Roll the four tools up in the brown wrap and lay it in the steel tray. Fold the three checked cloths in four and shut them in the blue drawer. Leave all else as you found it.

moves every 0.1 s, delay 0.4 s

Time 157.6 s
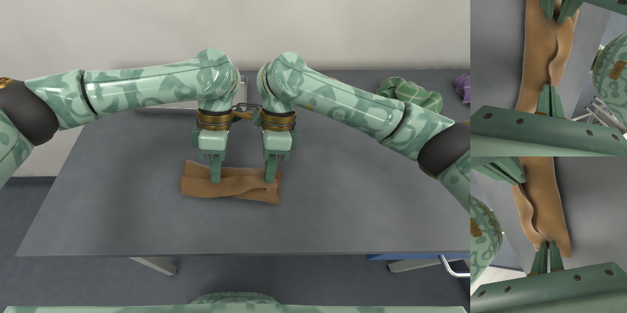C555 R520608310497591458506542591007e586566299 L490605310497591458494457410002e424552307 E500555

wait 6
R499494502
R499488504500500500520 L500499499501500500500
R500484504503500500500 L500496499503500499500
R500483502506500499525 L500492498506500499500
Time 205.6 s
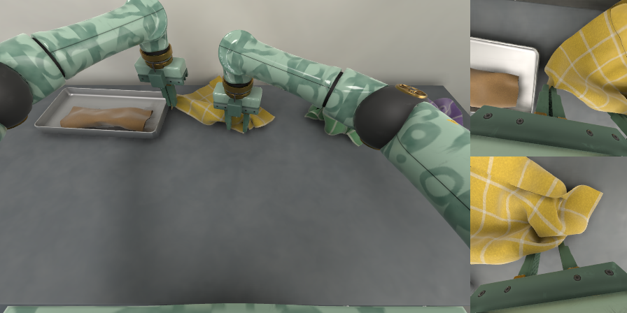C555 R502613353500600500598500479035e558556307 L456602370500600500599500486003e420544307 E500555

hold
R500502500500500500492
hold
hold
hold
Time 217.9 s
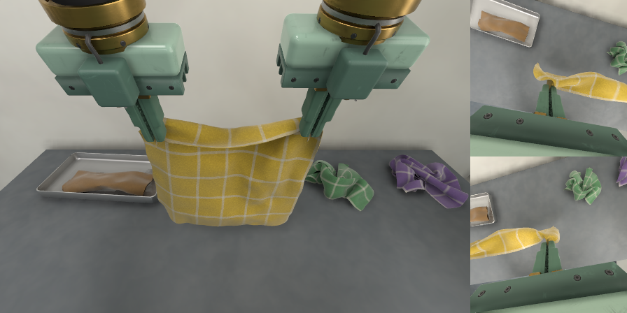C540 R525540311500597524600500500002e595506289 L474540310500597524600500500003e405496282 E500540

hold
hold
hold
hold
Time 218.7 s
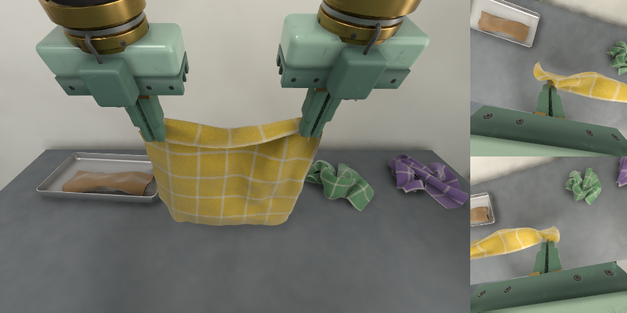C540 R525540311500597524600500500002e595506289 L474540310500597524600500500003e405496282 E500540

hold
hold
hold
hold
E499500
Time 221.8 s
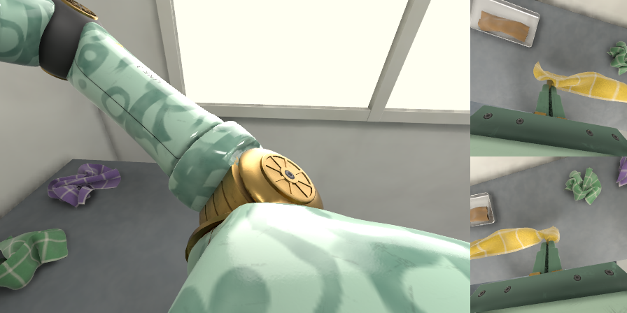C535 R422541260476597502509500600002e449508328 L418541210476597502508500600003e440498138 E415535

E633500
E650500
E664500
E676500
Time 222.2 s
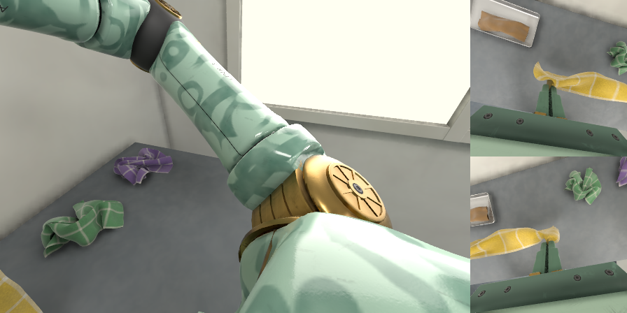C535 R434541281477597508536500593002e479508339 L416541234477597509536500593003e417498158 E431535

E685500
E690500
E691500
E688500
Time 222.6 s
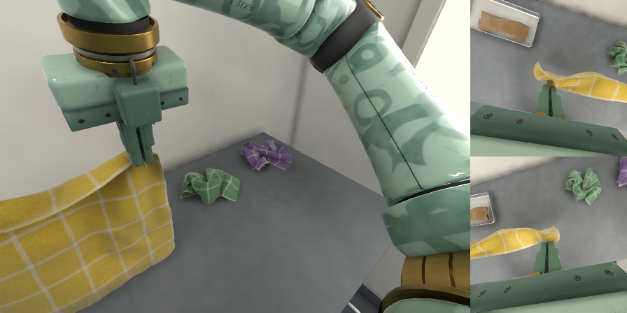C535 R477541310487597520584500554002e548508330 L435541283487597521584500554003e391498221 E467535

E682500
E674500
E662500
E646500
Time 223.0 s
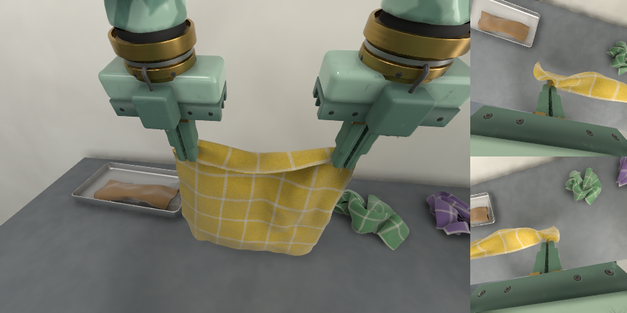C535 R542541302505597523597500478002e606508266 L493541313506597524597500478003e419498302 E513535

E628500
E608500
E586500
E561500
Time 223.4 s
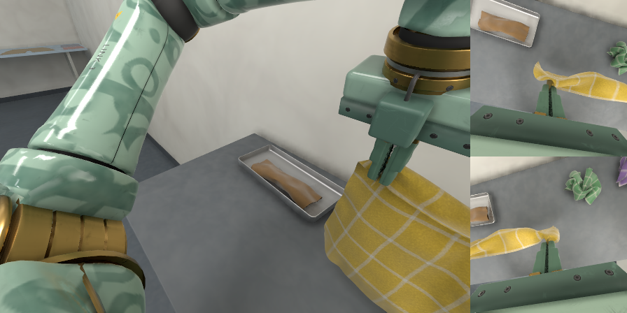C535 R581541256519597514558500418002e603508186 L551541297520597514558500418003e488498338 E555535

E536500
hold
hold
hold
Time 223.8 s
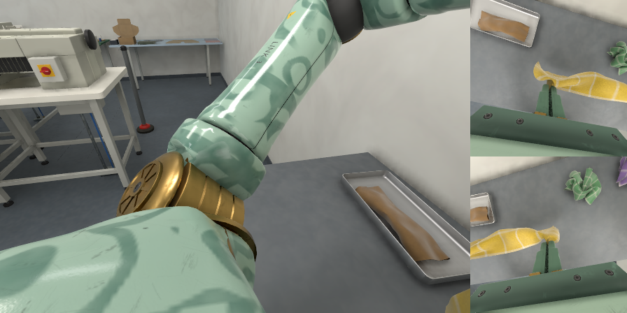C535 R584541218524597504516500401002e574508145 L576541268524597504516500401003e537498332 E581535

hold
hold
hold
hold
E488502
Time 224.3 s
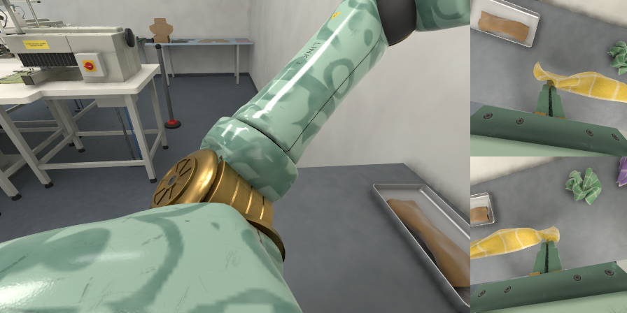C535 R583541210524597502507500400002e566508139 L579541261524597502507500400003e546498329 E586535

E465506
E434513
E402519
E374525
E353529
E339532
E336533
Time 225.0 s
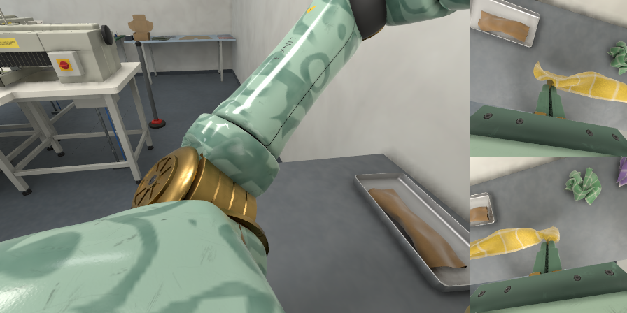C536 R584541220524597505518500402002e576508147 L575541270524597504518500402003e534498333 E579536

E342531
E357528
E380524
E411518
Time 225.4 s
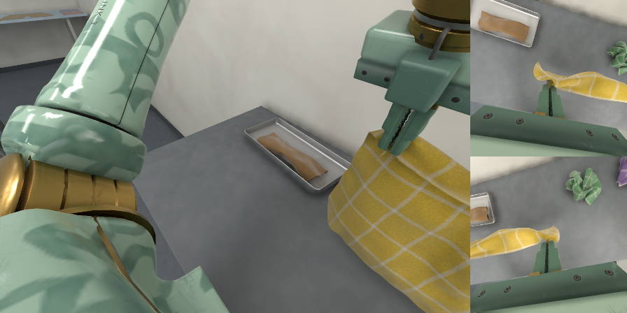C543 R576539268517597517568500427002e608505202 L541539305518597517568500427003e473496336 E547543

E445511
hold
hold
hold
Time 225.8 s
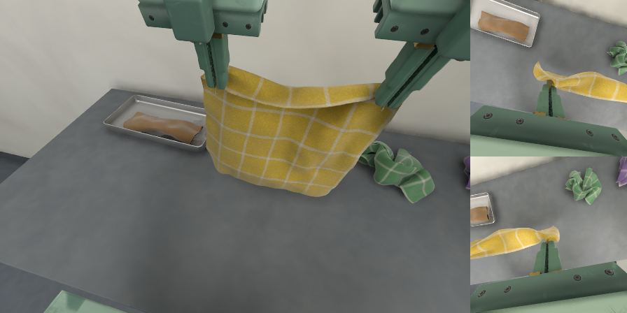C550 R540536306504597524598500481002e604503272 L490536316505597524598500481003e416493302 E511550

hold
hold
hold
hold
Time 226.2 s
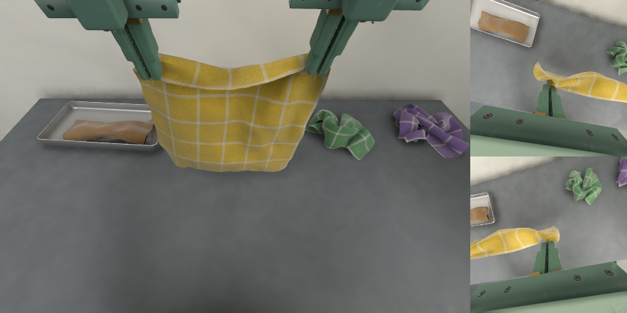C552 R525536313500597524600500500002e595502291 L475536313500597524600500500003e405493285 E500552

B494500500
B483500500
B470500500
B458499500
B448499501
B441500501
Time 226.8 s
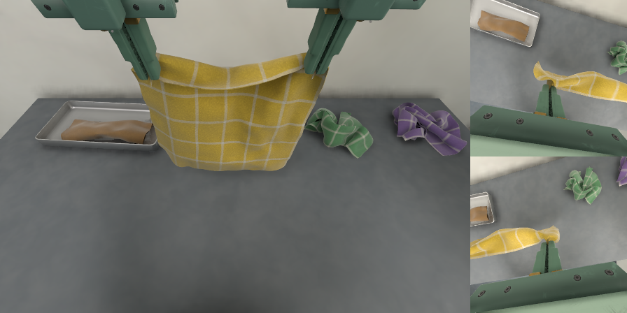C552 R525536313500597524600500500002e595502292 L474536313500597524600500500003e404492285 E500552

B436500500
B433500500
B434500501
B438500501
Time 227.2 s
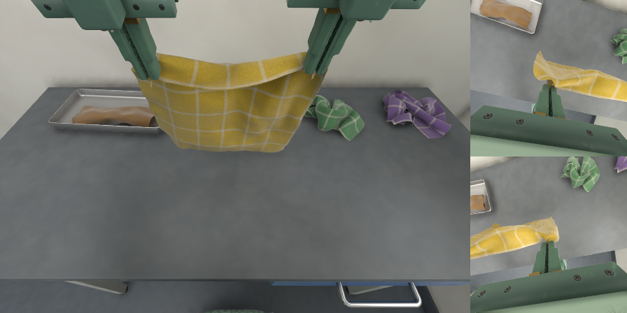C552 R525536313500597524600500500002e595502295 L474536313500597524600500500003e404492288 E500552

B445500500
B455500500
B466500500
B479500500
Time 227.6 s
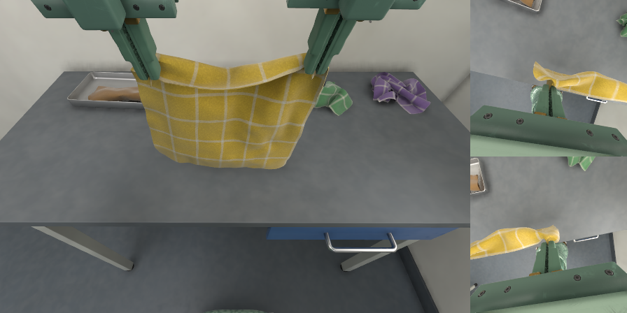C552 R525536313500597524600500500002e595502295 L474536313500597525600500500003e404493289 E500552

hold
hold
hold
hold
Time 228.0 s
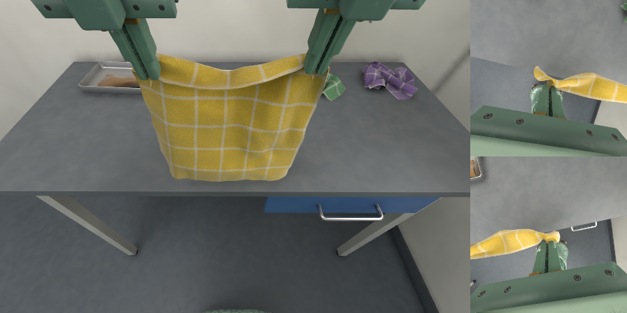C552 R525535313500597524600500500002e595502294 L474536313500597525600500500003e404493287 E500552

hold
hold
hold
hold
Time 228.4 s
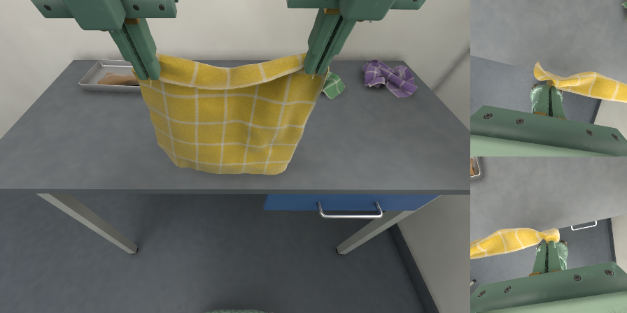C552 R525536313500597524600500500002e595502291 L474536313500597524600500500003e404492284 E500552

hold
hold
hold
hold
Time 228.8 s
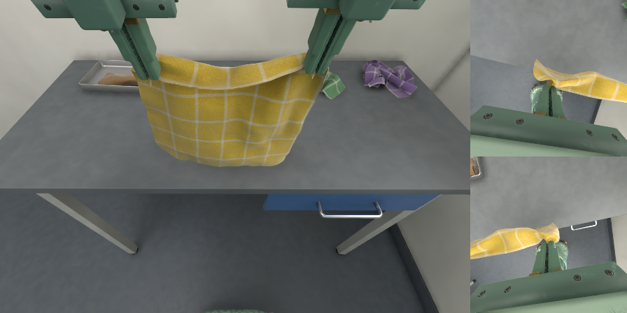C552 R525536313500597524600500500002e595502292 L474536313500597524600500500003e404492285 E500552

hold
R501508488499500500500 L500507488498500500500
R502516478497500500500 L500516478497500500500
R503525476496500500500 L500525476497500500500
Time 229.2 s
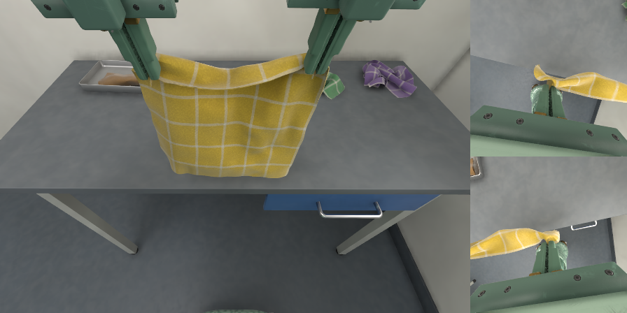C552 R525536313500597524600500500002e595502292 L474536313500597524600500500003e404493285 E500552

R502530481496500500500 L500530481496500500500
R501535488496500500500e503523509 L500534488495500500500
R500536493496500500500 L500536493496500500500
R500534496496500500500 L500534495496500500500
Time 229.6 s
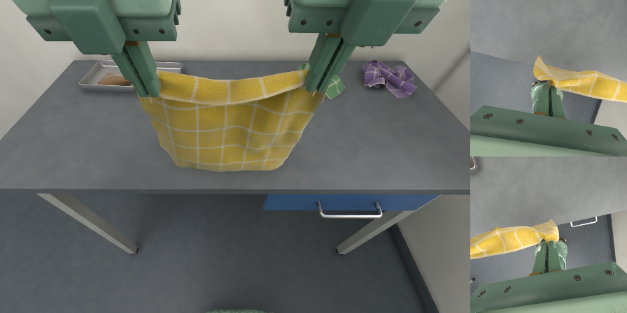C552 R526540308500598522600501500002e596503291 L474540308500598522600500500003e404493285 E500552

R501531497496500499500 L500531496496500500500
R501527498496500499500 L500526497496500500500
R500522499496500500500 L500522498496500499500
R500513499 L499513499e499514506
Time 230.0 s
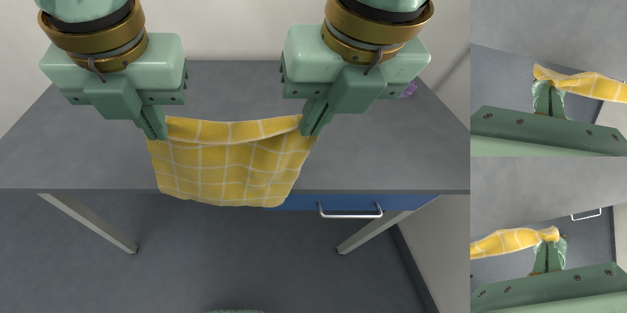C552 R526554303500599516600500500002e598511294 L474555303500599516600500500003e403498288 E500552

hold
hold
L500499499
hold
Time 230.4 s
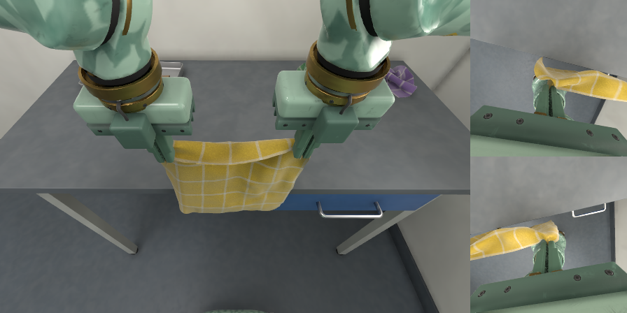C552 R526565302500599511600500500002e598519297 L474565302500599511600500500003e403505292 E500552

hold
hold
hold
hold
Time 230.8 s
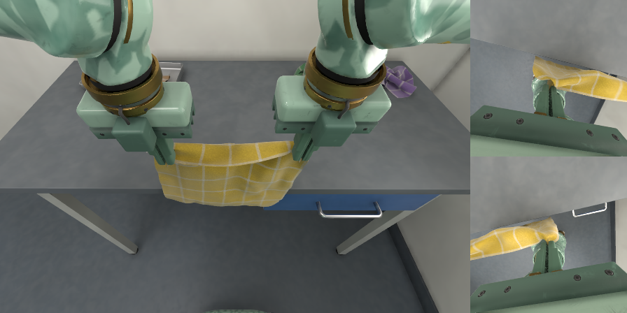C552 R526566302500599511600500500002e598520297 L474566302500599511600500500003e402507293 E500552

hold
hold
hold
hold
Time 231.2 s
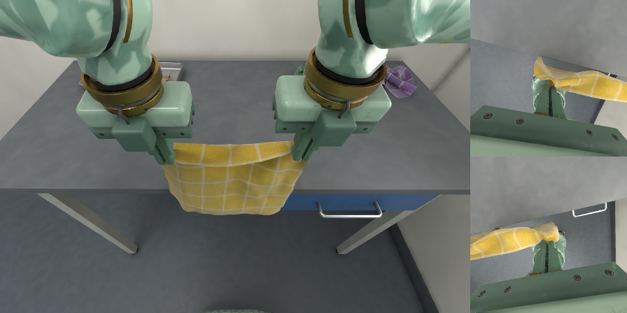C552 R526566302500599511600500500002e598520297 L474566302500599511600500500003e402507293 E500552

hold
hold
hold
hold
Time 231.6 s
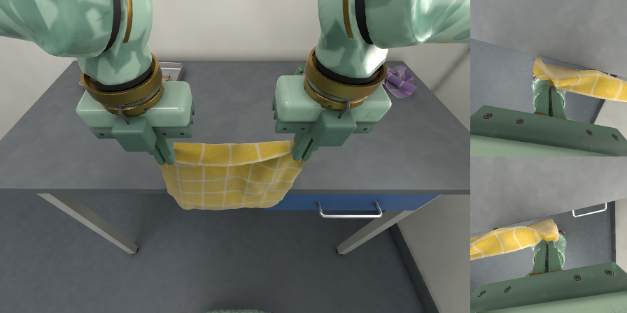C552 R526566302500599511600500500002e598520297 L474566302500599511600500500003e402507293 E500552

hold
hold
hold
hold
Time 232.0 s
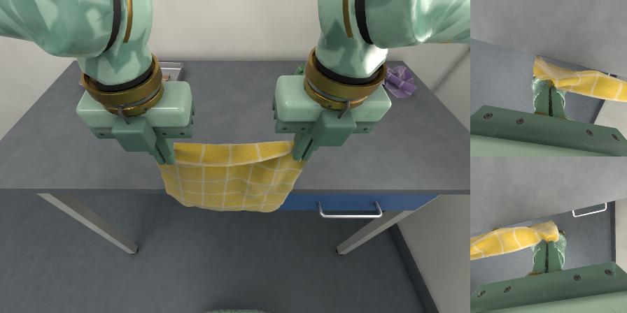C552 R526566302500599511600500500002e598520297 L474566302500599511600500500003e402507293 E500552

hold
hold
hold
hold
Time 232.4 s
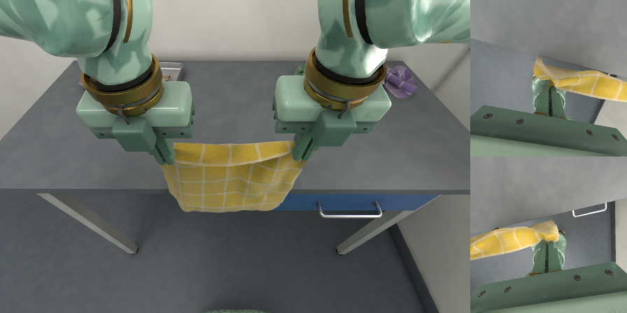C552 R526566302500599511600500500002e598520297 L474566302500599511600500500003e402507293 E500552

hold
hold
R500510500e498511503 L500510500
R500521500499500500500e500519504 L500521500499500500500
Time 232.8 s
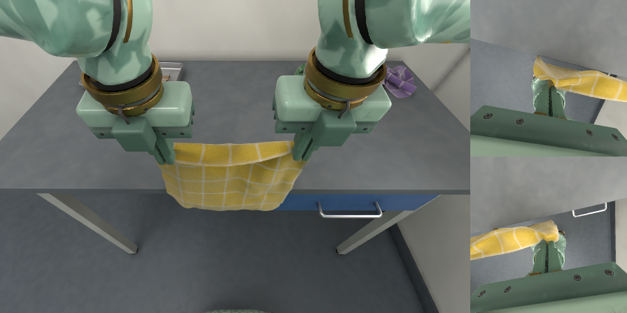C552 R526566302500599511600500500002e598520297 L474566302500599511600500500003e402507293 E500552

R500528503e501523504 L500528502
R501528506499500500500e501524503 L500527505499500500500
R501527510e500527503 L499526510
R501524515499500500500 L499524515499500500500
R501521520 L499522519
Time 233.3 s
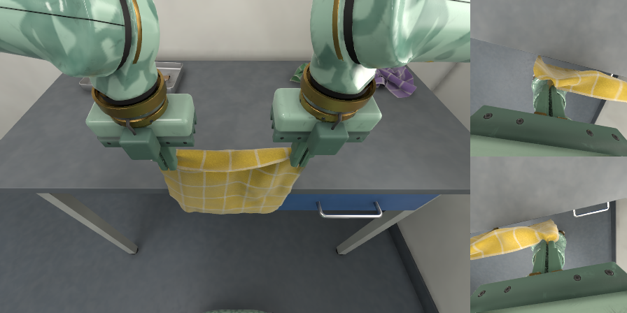C552 R526571303500600510600500500002e598524298 L474571303500600510600500500003e402510294 E500552

R501519522 L499520521
R501518523500500500500 L499517523500500500500
R501516525499500500500 L499516525499500500500
R501514526 L499515526
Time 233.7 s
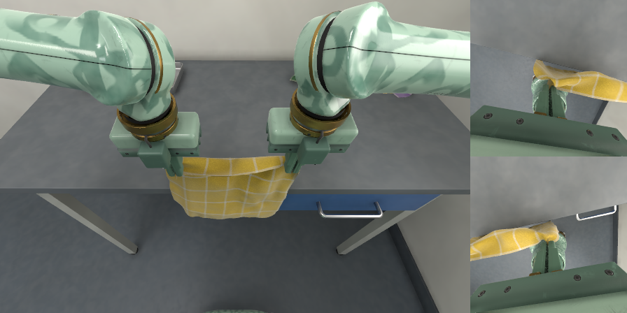C552 R526582307500600508600500500002e599534299 L474582308500600508600500500003e402518297 E500552

R501513527 L500513526
R500512527500500500500e493515502 L500511527500500500500
R500510527499500500500e491514502 L500510527
R500509528 L500509528499500500500
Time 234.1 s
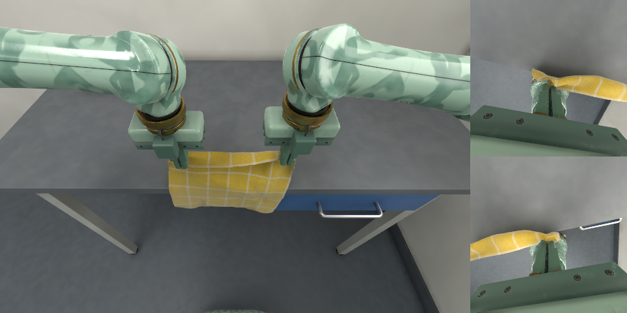C552 R527590318500600506600500500002e598541299 L474590318500600506600500500003e403525299 E500552

R500508529 L500508529
R500507528500500500500 L500507529
R500506529 L500506529500500500500
R499504529499500500500 L500505529
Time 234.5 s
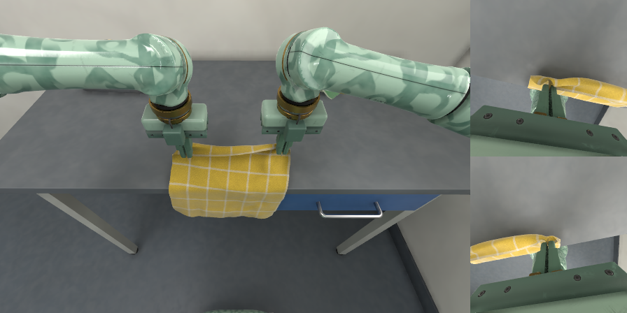C552 R527595329500600505600500500002e595547300 L473595329500600505600500500003e406530301 E500552

R499504529 L500504529500500500500
R500503530 L500503530
R500503530500500501500 L500503529500500499500
R499501529 L500502529500500500500
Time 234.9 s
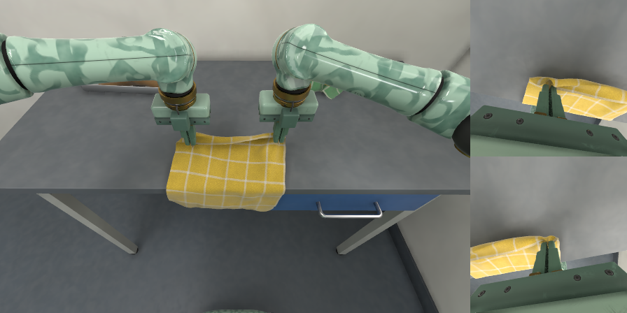C552 R527598341501600503600499500002e590550302 L473598341500600503600500500003e411534304 E500552

R499501528500500500500 L500501528499500500500
R499500525500500500500 L501500525
R500499523 L501500523
R499499520500500500500 L500500520500500500500
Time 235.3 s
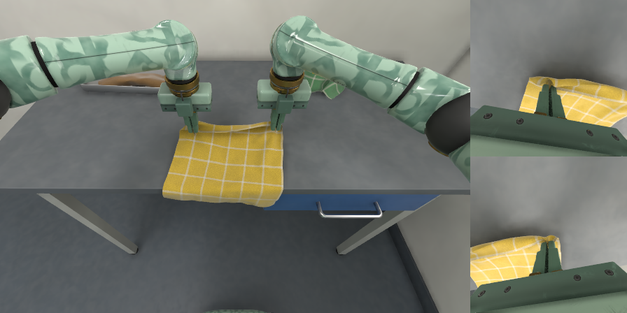C552 R527600354500600501600500500002e582551304 L473600354500600502600500500003e418537306 E500552

R499499517 L500499516
R499499510 L501499510
hold
R500498500
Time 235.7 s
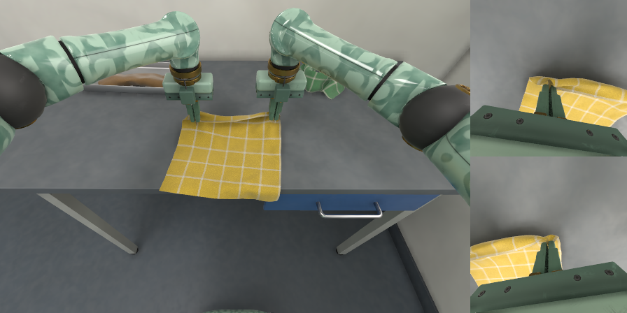C552 R527601364500600500600500500002e573550306 L473601364500600500600500500003e427539308 E500552

hold
hold
hold
hold
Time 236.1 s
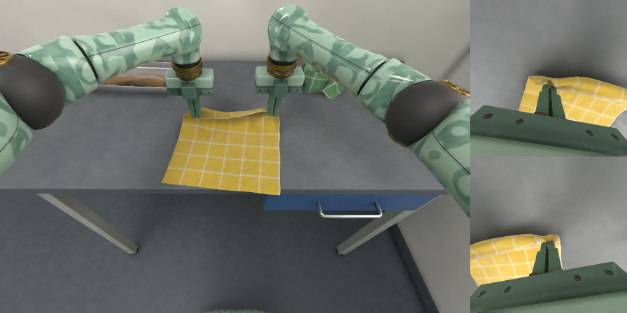C552 R527601368500600500600500500002e567549307 L474601368500600500600500500003e432540309 E500552

hold
B502500500
B505500500
B509500500
B512501501
B515501501
B517501500
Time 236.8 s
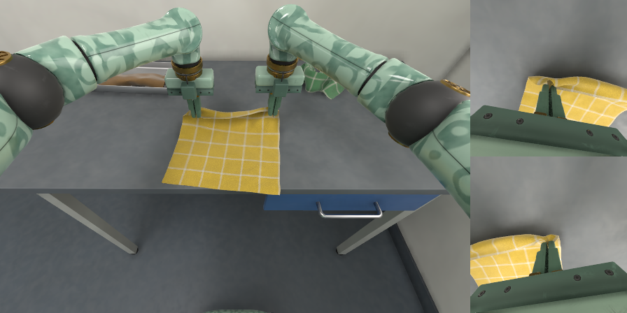C552 R527601368500600500600500500002e567549308 L474601368500600500600500500003e432540309 E500552

B519501500
B519501501
B519501501
B517500501
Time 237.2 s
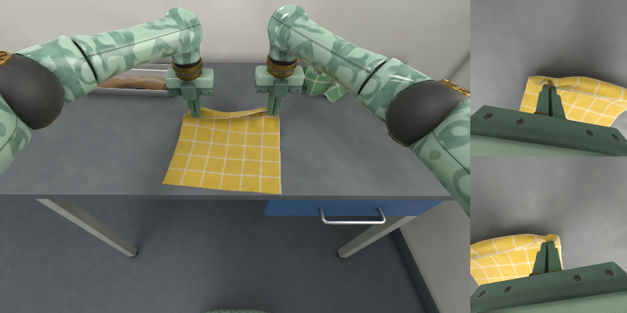C552 R527601368500600500600500500002e568549307 L474601368500600500600500500003e432540309 E500552

L500499499 B514500500
B511501500
B508501500
hold
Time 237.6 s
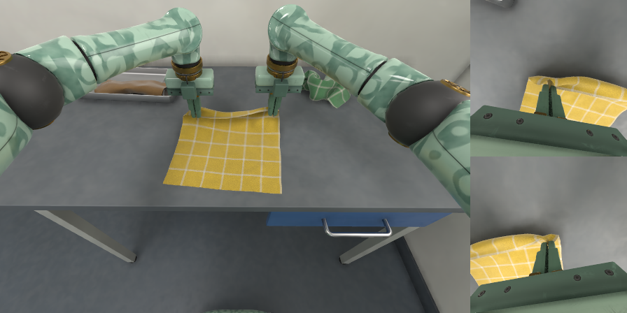C552 R527601368500600500600500500002e567549307 L474601368500600500600500500003e432540309 E500552

hold
hold
hold
hold
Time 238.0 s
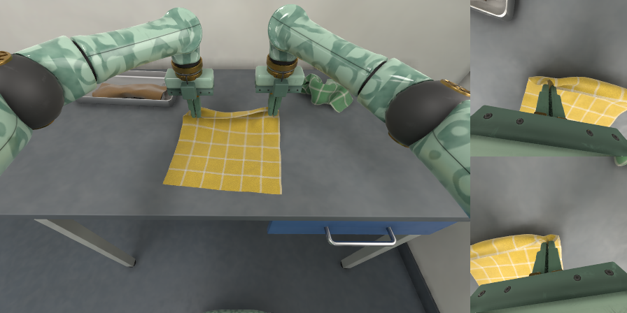C552 R527601368500600500600500500002e567549307 L474601368500600500600500500003e432540309 E500552

hold
hold
R497490493 L496491494
R493482487500501500500 L493482488500501500500
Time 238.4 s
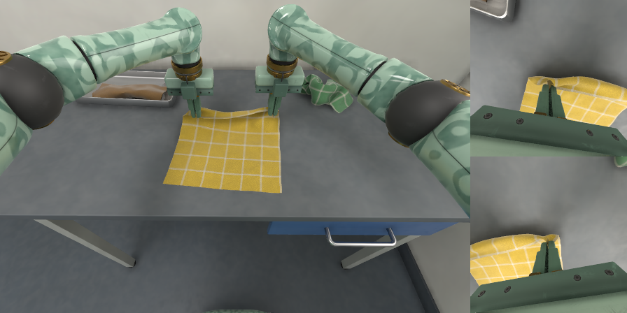C552 R527601368500600500600500500002e567549307 L474601368500600500600500500003e432540309 E500552

R492477480 L491477483
R492477475500502500500 L492478480500502500500
R495481472 L495482477
R496485469 L496485474499501500500
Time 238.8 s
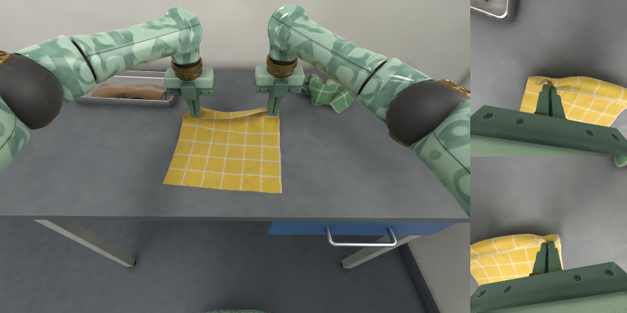C552 R526600367500600500600500500002e568549307 L473600367500600500600500500003e430540308 E500552

R497490466499501500500 L497490471499501500500
R497495465499502500500 L497495471499501500500
R497501465 L497502470499502500500
R497506466499501500500 L497506470
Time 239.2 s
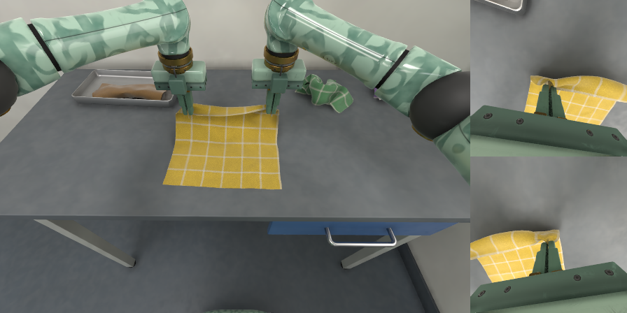C552 R524591358500600501600500498002e575545307 L470591360500600501600500498003e420534307 E500552

R497510467499501500500 L497510471499501500500
R497513469499502500500 L497513471499501500500
R497516471 L497516472
R497518473499502500500e507513496 L498517473499502500500
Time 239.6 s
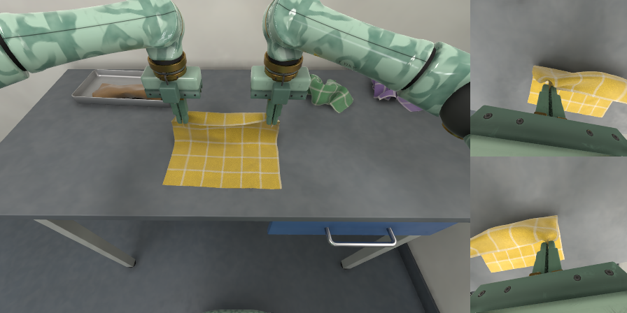C552 R522589344500600501600500496002e583543305 L469589348500600501600500496003e411531304 E500552

R497519474 L498519475
R498519476499501500500 L498519476500501500500
R498519479499501500500 L498518479500501500500
R498517482 L499517481500502500500
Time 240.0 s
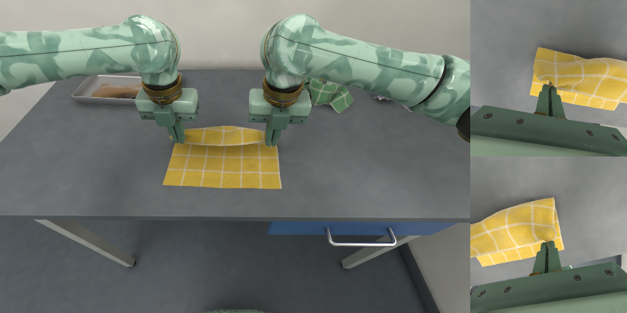C552 R521594332500600501600500494002e588545303 L468594336500600501600500494003e405533301 E500552

R499516485500502500500 L499516485
R499514488 L499514488499501500500
R500509493 L499508493
hold
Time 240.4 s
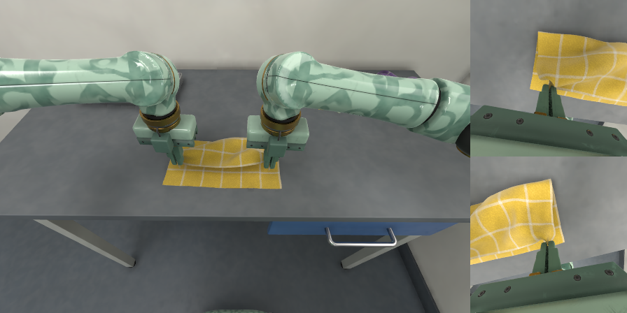C552 R520602322500600500600500492002e590550302 L467602327500600501600500493003e401537299 E500552

L500500499
hold
hold
R499502497500499500500 L500501497500499500500
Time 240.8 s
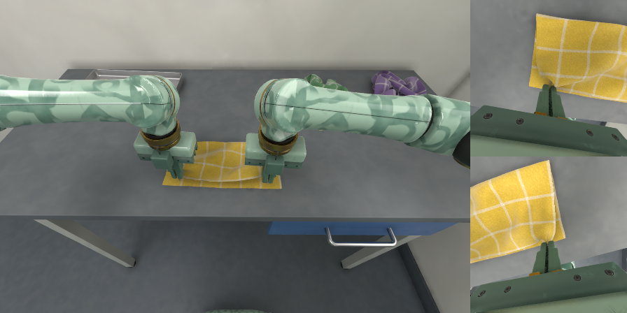C552 R520608317500600500600500491002e591554301 L466608322500600500600500491003e400540298 E500552

R499504494500498500500 L499502494500498500500
R499505493500497500500 L498503492500498500500
R499504493 L498503493500498500500
L499502495
R500500498500499500500
